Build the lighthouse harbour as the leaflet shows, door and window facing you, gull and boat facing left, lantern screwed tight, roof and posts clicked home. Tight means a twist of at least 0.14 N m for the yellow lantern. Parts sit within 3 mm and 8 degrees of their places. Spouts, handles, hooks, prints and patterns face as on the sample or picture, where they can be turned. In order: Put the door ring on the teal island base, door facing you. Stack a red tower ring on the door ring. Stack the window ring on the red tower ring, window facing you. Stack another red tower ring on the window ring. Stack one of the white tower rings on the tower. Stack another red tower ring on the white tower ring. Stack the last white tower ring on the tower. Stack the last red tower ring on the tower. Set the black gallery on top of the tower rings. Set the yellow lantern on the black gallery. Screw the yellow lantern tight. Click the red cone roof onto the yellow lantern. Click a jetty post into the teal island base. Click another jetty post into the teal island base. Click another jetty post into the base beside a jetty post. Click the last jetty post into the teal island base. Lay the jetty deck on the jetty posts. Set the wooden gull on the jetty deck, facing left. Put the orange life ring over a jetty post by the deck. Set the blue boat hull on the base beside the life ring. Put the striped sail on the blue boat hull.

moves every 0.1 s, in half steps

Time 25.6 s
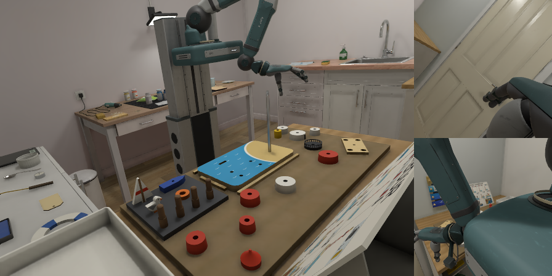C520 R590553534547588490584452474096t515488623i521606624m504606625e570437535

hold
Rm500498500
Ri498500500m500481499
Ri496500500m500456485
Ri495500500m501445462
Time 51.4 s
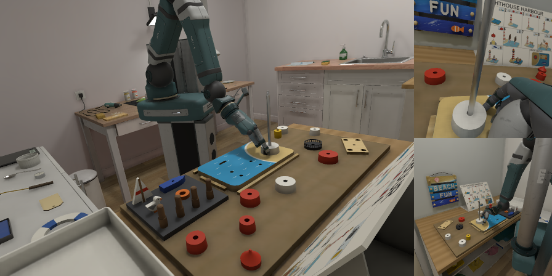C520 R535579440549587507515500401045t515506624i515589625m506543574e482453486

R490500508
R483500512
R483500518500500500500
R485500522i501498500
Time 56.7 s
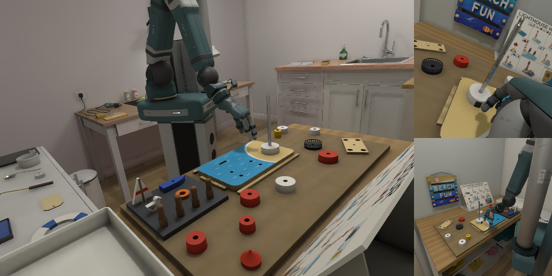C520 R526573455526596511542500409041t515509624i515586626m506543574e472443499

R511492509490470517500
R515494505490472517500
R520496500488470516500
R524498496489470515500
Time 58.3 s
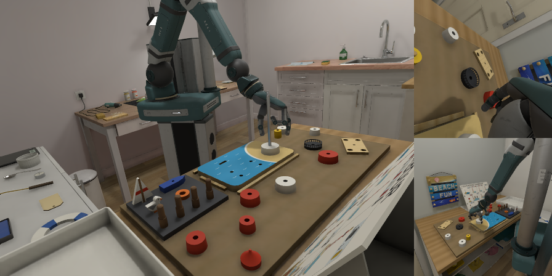C520 R549572446493594467598500478042t515508624i515586626m506543574e484449496

R542504480476474504500
R552506473475474502500
R562510465476476500500
R574514455478480501500
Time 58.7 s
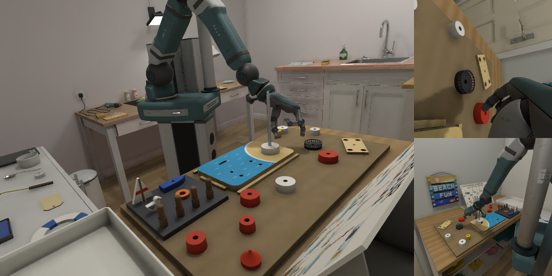C520 R560573439498586449600500497042t515508624i515586626m506543574e490454493

R579518448485488500500
R578520446492494498500
R566516451
R552512464
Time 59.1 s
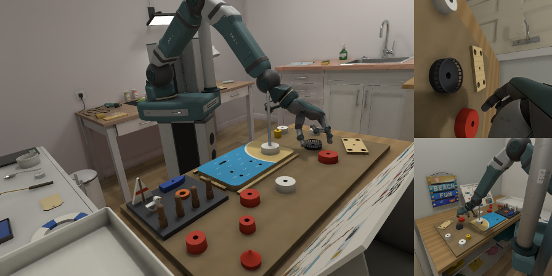C520 R576577428501582443600501503042t515508624i515586626m506543574e500464487

R528506482
hold
hold
hold
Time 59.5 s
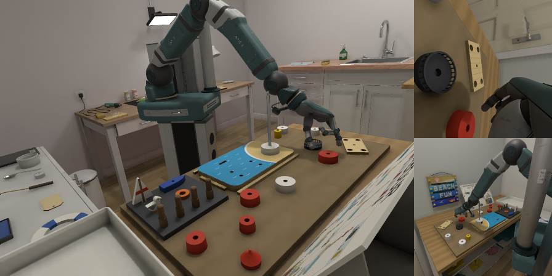C520 R580578425502582443600500503042t515508624i515586626m506543574e502467485

R502518490
R505534480498502499500
R506538483
R502532492
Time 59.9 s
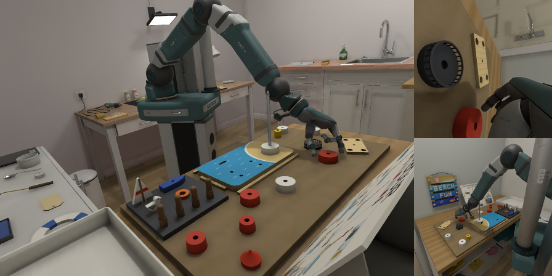C520 R581583422501582442600500503042t515508624i515586626m506543574e504472483

R500518500
R500506500
hold
Rt500505500i500496500
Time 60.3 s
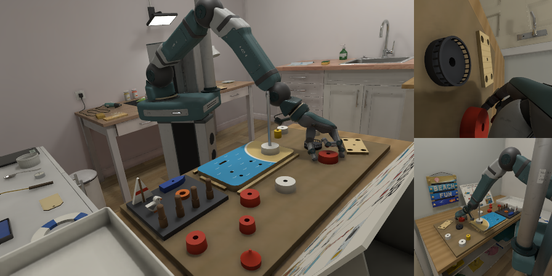C520 R581586422502582442600500502042t515508624i515586626m506543574e505473482

hold
Ri500496500
Rt500504500i500495500
Ri500495500
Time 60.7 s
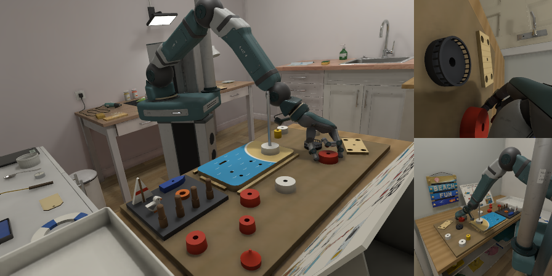C520 R581586422502582442600500502035t515513624i515581626m506543574e505473482

Rt500503500i500495500
Rt500499500i500499500
Rt500505500i500495500m500500499
Rt501510499i501490499m500500497
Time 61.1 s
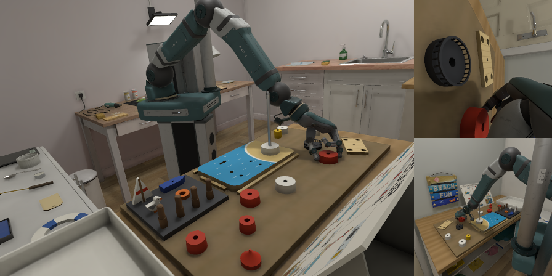C520 R581586422502582442600500502033t515513624i515579626m506543574e505473482

Rt501514498i501488498
R499496502m500500497
R497476503t501515498i501486498m500500497
R493450506m500500497
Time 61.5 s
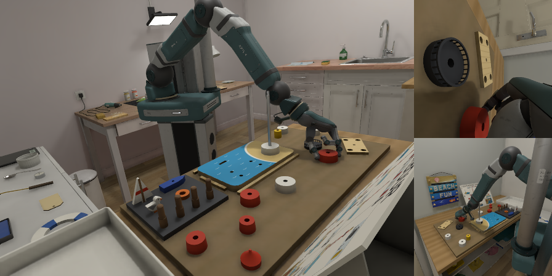C520 R581585422502582442600500503030t515515624i515578625m506544570e504472483

R481430513m500500497
R469420523m500500497
R463414527
R461410526m500500497
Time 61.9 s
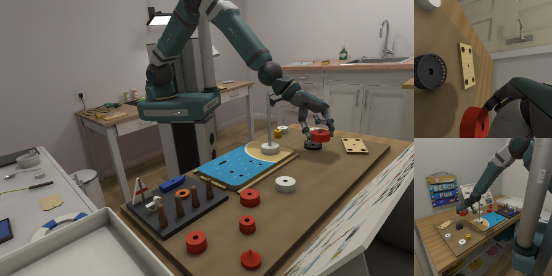C520 R575567427502582442600500503030t515515624i515577625m506544566e495459489

R457410522502502501500
R455410517
R450410512500504500500m500501498
R447412509500504500500
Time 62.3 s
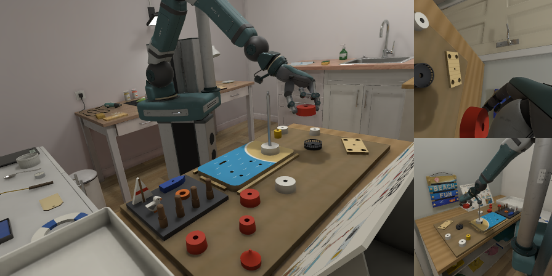C520 R566548431501582442600499501031t515515624i515577625m506544564e481447498

R446414508502504501500
R446418508502506501500
R434434514502506501500
R425458520499506502500
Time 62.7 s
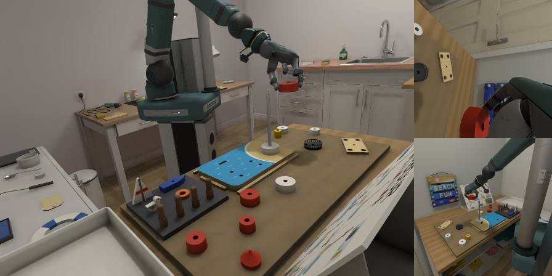C520 R553531434499582443600500497031t515515624i515577625m506545563e466439509

R429484520500506500500
R444502516
R470506508
R488502501
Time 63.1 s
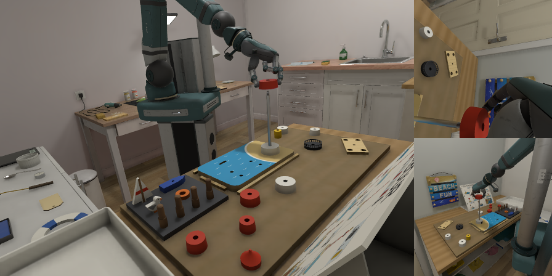C520 R542529438497582442600499494031t515515624i515577625m506545563e458437515

R496500498502500501500
hold
R500500500500500500500
R500502500
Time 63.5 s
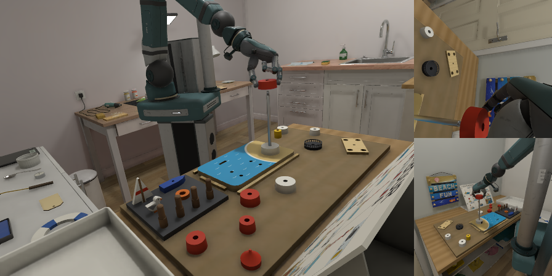C520 R541529438497582443600500494031t515515624i515577625m506545563e458437515

R501506498
R502510496
R501516498
R500520500
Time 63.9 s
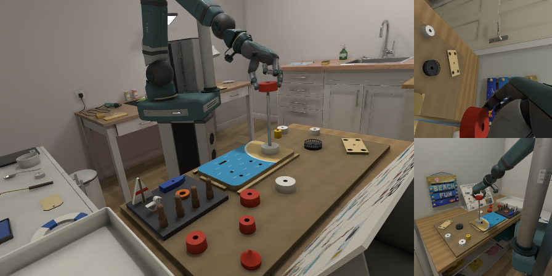C520 R542531437497582443600500494031t515515624i515577625m506545563e459437514

R500528500
R500540500
R500556500
R500572500
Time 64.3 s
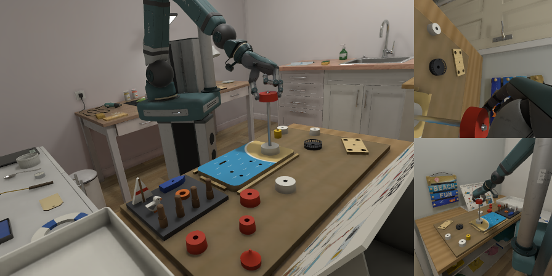C520 R542539437497582443600500494031t515515624i515577625m506545563e463438510

R500586500
R500596500
R500600500
R500596500
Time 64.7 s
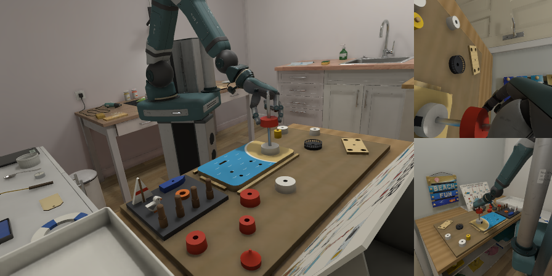C520 R541561437496582443600500494031t515515624i515577625m506545563e475444500

R500582500
R500566500
R500540500
R500516500t500511499i501490499
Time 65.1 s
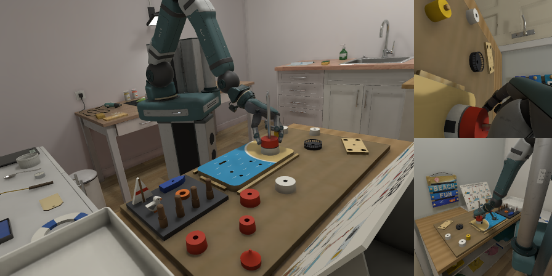C520 R541575437496582443600500494031t515515624i515577625m506545563e484451492

Rt500504500i500497500
Rt500499500i500501500
R502502501t500497500i500503500
Rt500495500i500505500
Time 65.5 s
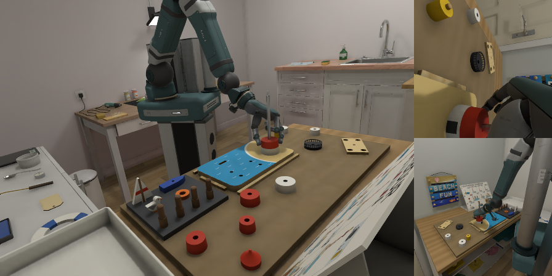C520 R541575437497582442600500494034t515513624i515579626m506545563e485451492

R500500500t500494500i500507500m500499505
Rt500496500i500505500m500498507
Rt500499500m500499509
Rm500500506
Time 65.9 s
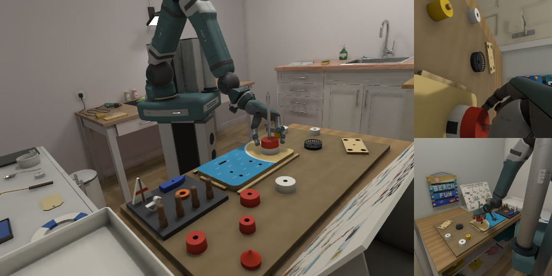C520 R541576437497582443600500494041t515508624i515585626m506543569e485451492

Rm500501504
Rm500500503
Rm500501504
hold
R500496500m499501504
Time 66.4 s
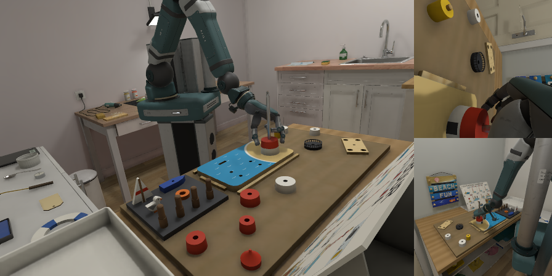C520 R541575438497582442600500494041t515508624i515585626m507543574e485451492

R494476504m499501504
R486454511m500501502
R461446526504504500500t500504500i500496500m500500498
R440452539509508500500t501509500i501491500m500499497
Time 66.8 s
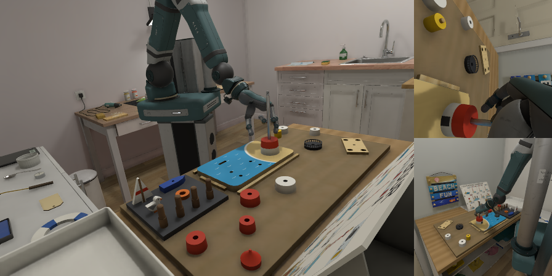C520 R536566442496583444600500492038t515510624i515583626m506544575e477445498

R440476525514516498500t501514499i501487499m500499497
R449498505521524498500t500497500i500503500m501500500
R459512490523528497500i499508500m500500501
R464518483522530495500
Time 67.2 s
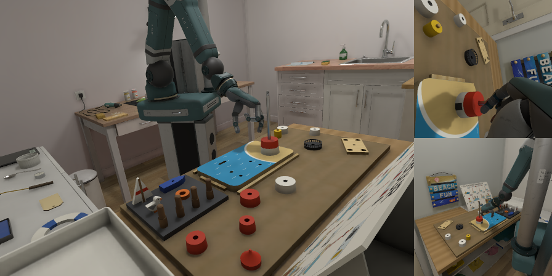C520 R525566443489590458597500474037t515511625i515583626m506543574e470442502

R464518483520530494500
R466518482519530493500
R466516482517530492500
R465516484517530492500
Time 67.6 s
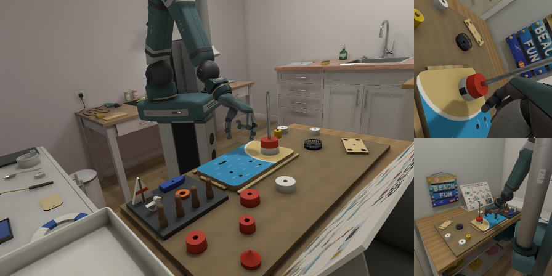C520 R518570441486596474588500453040t515509624i515584625m506543575e470443498

R467516485515530491500
R467516485515532491500
R468516483514532489500
R472516480512532488500
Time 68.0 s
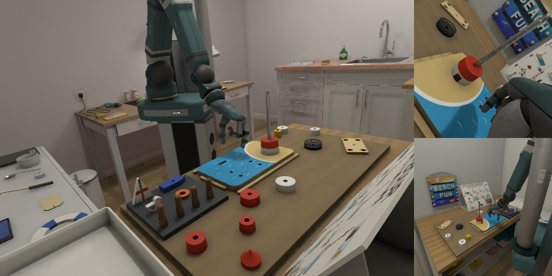C520 R512574438490599488574499433040t515509624i515584625m506543575e469444495

R478516470511530490500
R491516458511528490500
R516510437508520493500
R542504418
